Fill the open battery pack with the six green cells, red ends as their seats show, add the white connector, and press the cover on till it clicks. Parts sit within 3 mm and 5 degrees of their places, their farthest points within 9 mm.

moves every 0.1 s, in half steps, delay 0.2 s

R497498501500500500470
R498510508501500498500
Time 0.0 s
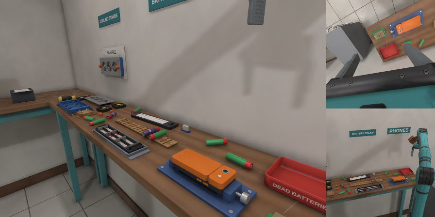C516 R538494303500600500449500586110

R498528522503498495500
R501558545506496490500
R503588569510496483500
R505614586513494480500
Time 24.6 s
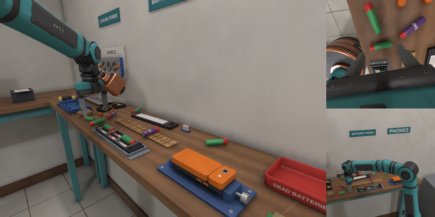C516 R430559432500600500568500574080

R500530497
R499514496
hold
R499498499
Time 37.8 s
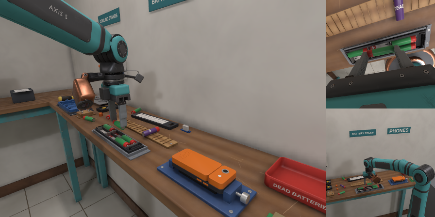C516 R461556397500600500565499424064

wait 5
R501498496
hold
hold
hold
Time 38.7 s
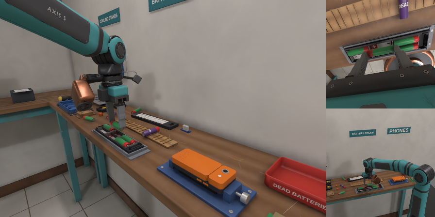C516 R461557396500600500566500425064

R498496499
R498498499
R498512499
R500526497
R500534497
R500530497
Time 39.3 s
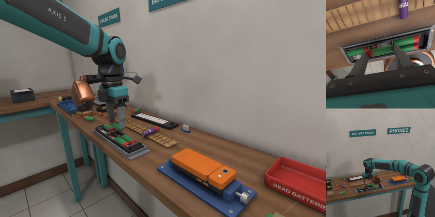C516 R461559396500600500566500425064

R500520497
hold
hold
hold
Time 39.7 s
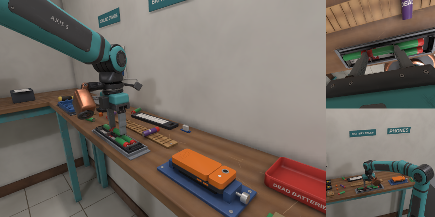C516 R461563396500600500566500425064

R500502497502500501510
R500502497502500501506
R498500499
R498498499
R498494499
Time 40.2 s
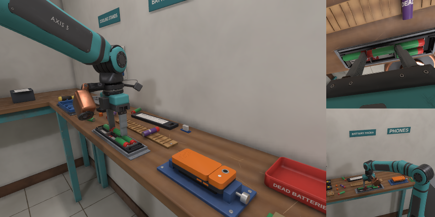C516 R461563396500600500566500425070

R498484499
R500480497
R500482497
hold
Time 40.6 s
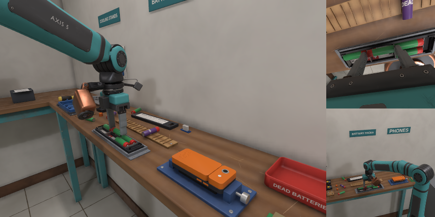C516 R461562396500600500566500425070

hold
hold
R500506497500500500466
R500516497
R500524497
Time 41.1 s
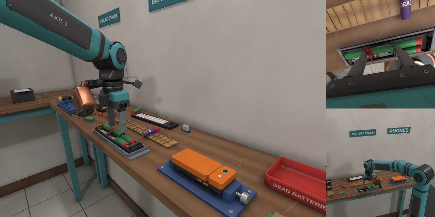C516 R461561396500600500566501425070

R498524499
R498520499
hold
R498506499
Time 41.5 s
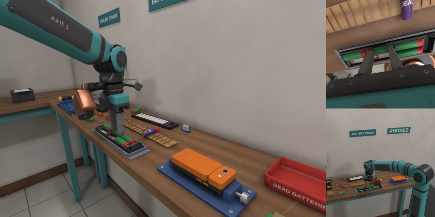C516 R461563396500600500566500425037

R498498499
hold
R498496499
hold
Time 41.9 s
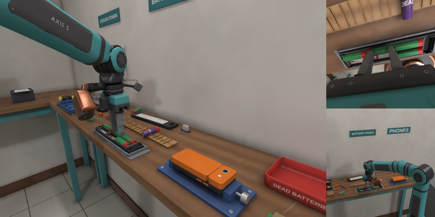C516 R461563396500600500566500425036

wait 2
R500478497501502498540
R500458503501508498540
R502434528505526494532
R503426558506546490500
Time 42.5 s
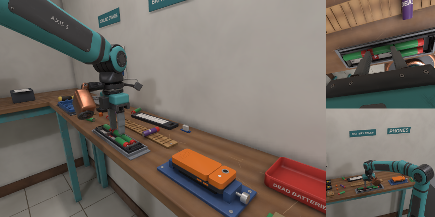C516 R461561396500600500565500424070

R505442598508560486500
R504466626508562484500
R504488645508562484500
R503496652506562483500
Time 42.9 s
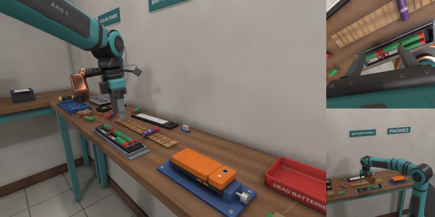C516 R462551413509600503536500407080

R503496651504562482500
R502498649504562482500
R503500648502562482500
R504504646500562484500
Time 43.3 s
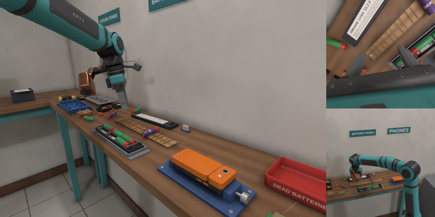C516 R462551438519598499501499400080

R504516636498560484500
R502526622499556484500
R500530595499544487500
R500528566498532489500
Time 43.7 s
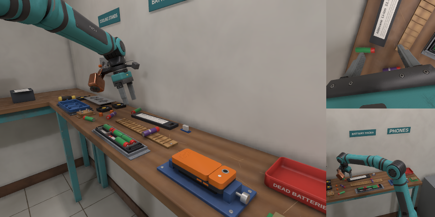C516 R463553458525596492471499404080

R500518534499518496500
R500508516500508497500
R500500503
hold
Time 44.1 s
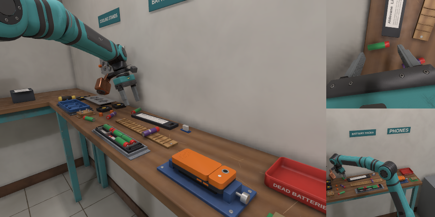C516 R463558467528595487457500410080

hold
R506516495500502500500
R512534492
R515546490
R513544491
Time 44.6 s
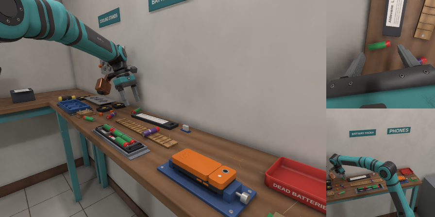C516 R464560467528595486457500410080

R507528493
R503514495
hold
hold
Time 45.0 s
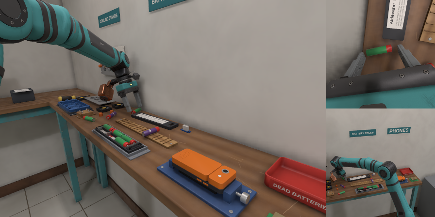C516 R465566466528595486457500410080

hold
R499496499500500500460
R499496499500500500460
R499496499500500500460
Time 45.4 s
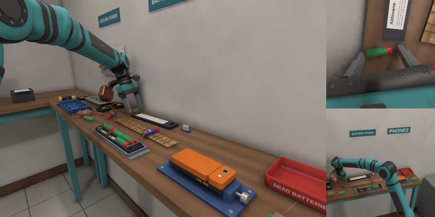C516 R465566466528595486457500410077

R500496497500500500490
R500496497501500499490
R500496497501500499490
hold
hold
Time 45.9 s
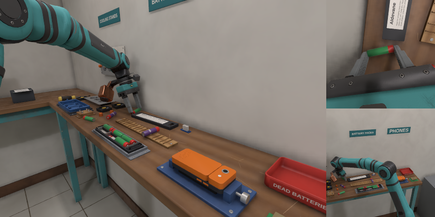C516 R465566466528595487457500410064

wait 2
R493476501501496501500
R484452501501490504500
R470424484504466510500
R459412456505444515500
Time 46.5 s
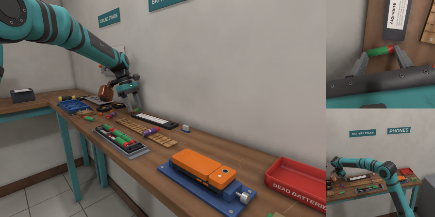C516 R465564466528595487458500409064

R454426414505428519500
R453454376502424520500
R458482353500426520500
R458494342499428519500
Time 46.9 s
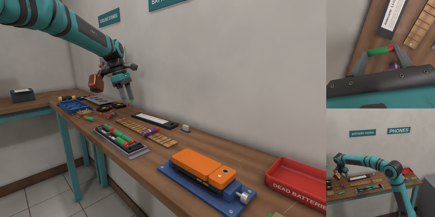C516 R458552455521598498493500400064

R459498338497430521500
R460502337494430520500
R460510340492430519500
R462518353490434516500
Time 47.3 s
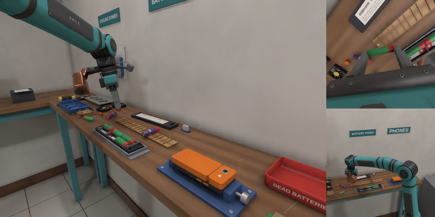C516 R450552426508600504538501407064

R471522382491446512500
R478522414493460510500
R488514449
R494506475496490502500
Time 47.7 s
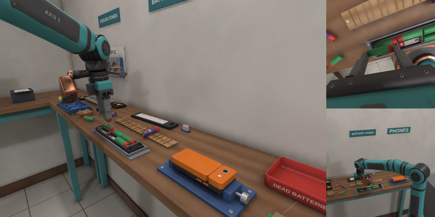C516 R445556407501600501564501423064

hold
hold
hold
R500514497
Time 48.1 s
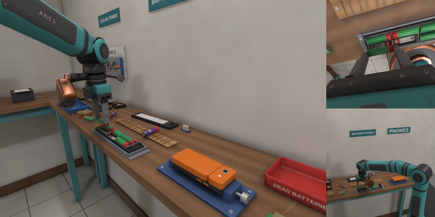C516 R445556406500600500566500425064

R500530497502498501500
R500540497
R500536497
R498532496500500500500
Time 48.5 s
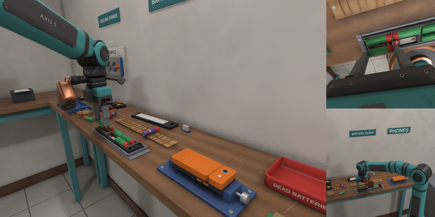C516 R445560406500600500566500425064

R500530497
R499522499
hold
hold
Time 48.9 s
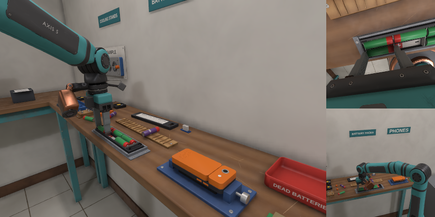C516 R445564405500600500566501425064

R500506497
R500498497
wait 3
R499498499500500500516
hold
hold
R500496497
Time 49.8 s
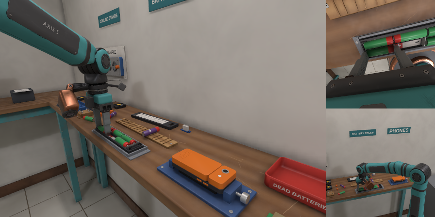C516 R445564405499600500566501425076

R500492497
R500476497
R496458502500498500500
R482440524500490500500
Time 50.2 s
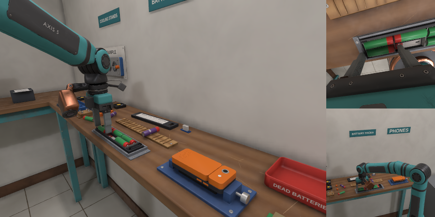C516 R445564406499600500566500425080

R462434549500484500500
R440450580500480500500
R421472602500478500500
R412492616500478500500
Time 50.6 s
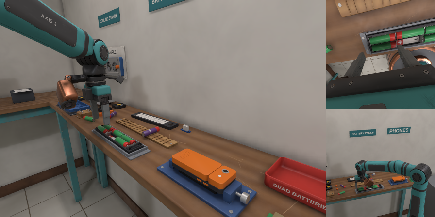C516 R441555410499600500570500429080

R408500619500478500500
R413508614502480499500
R419512604503482500500
R434516582503484500500
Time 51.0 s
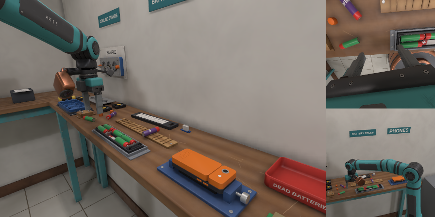C516 R428553429500600499578499438080

R453516558501488502500
R474512533
R487504513
hold
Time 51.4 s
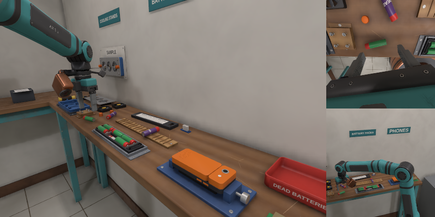C516 R417557443500600500584500445080

hold
hold
hold
R501518497
R502538499
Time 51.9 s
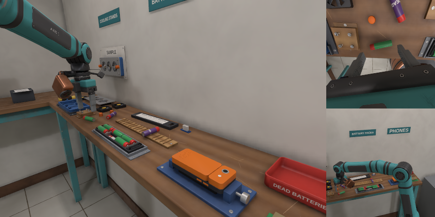C516 R416557444500600500584500446080

R502550499
R502546499
R500530496
hold
